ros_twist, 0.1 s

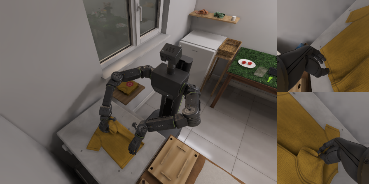R 644 -165 890, -34 0 -94, 94 1 -34, 0, tips 14 43 100, 24 47 105, 3 46 104, -11 42 102, -23 44 92. L 637 91 906, 0 0 -100, -100 -1 0, 22, tips 13 -22 104, 18 -57 105, 4 -57 105, -11 -57 102, -23 -59 91. Base. Camera 876 364 1843, -52 -45 -72, -63 77 -3

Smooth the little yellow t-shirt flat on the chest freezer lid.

right_twist: {linear: {x: -0.004, y: -0.004, z: -0.029}, angular: {x: 0.07, y: -0.16, z: 0.01}}
right_gripper: {position: 0.000}
right_thumb: {thumb_x: 0.000, thumb_y: 0.000, thumb_z: 0.000}
right_index: {index_x: 0.000, index_y: 0.000, index_z: 0.000}
right_middle: {middle_x: 0.001, middle_y: -0.012, middle_z: 0.006}
right_ring: {ring_x: 0.000, ring_y: 0.000, ring_z: 0.000}
right_little: {little_x: 0.000, little_y: 0.000, little_z: 0.000}
left_twist: {linear: {x: 0.000, y: 0.000, z: 0.000}, angular: {x: 0.00, y: 0.00, z: 0.00}}
left_gripper: {position: 0.023}
left_thumb: {thumb_x: 0.000, thumb_y: 0.000, thumb_z: 0.000}
left_index: {index_x: 0.000, index_y: 0.000, index_z: 0.000}
left_middle: {middle_x: 0.000, middle_y: 0.000, middle_z: 0.000}
left_ring: {ring_x: 0.000, ring_y: 0.000, ring_z: 0.000}
left_little: {little_x: 0.000, little_y: 0.000, little_z: 0.000}
cmd_vel: {linear: {x: 0.000, y: 0.000}, angular: {z: 0.00}}
